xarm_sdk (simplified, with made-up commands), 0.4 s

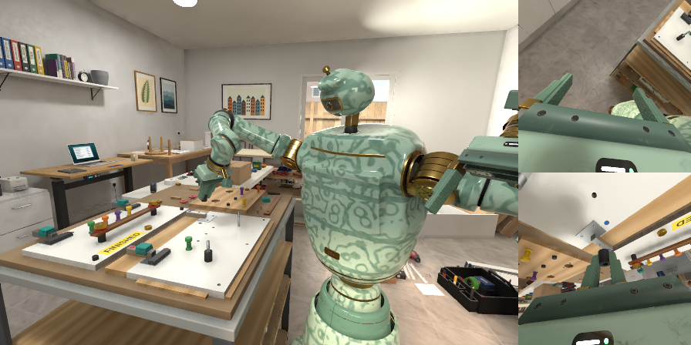R 459 -299 134, 10 -53 -84, 98 18 0, 18. L 369 372 254, 54 -22 -81, -38 -92 -1, 110. Base. Camera 798 458 376, -58 -79 -20, -81 59 2
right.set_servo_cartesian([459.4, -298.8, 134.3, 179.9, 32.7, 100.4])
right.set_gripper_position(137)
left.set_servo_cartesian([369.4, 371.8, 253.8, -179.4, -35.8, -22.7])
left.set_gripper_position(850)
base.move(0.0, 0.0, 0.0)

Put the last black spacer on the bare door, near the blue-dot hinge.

right.set_servo_cartesian([473.6, -196.6, 134.1, 180.2, 32.2, 102.5])
right.set_gripper_position(0)
left.set_servo_cartesian([369.4, 371.9, 253.8, -179.5, -35.8, -22.7])
base.move(0.0, 0.1, 0.0)
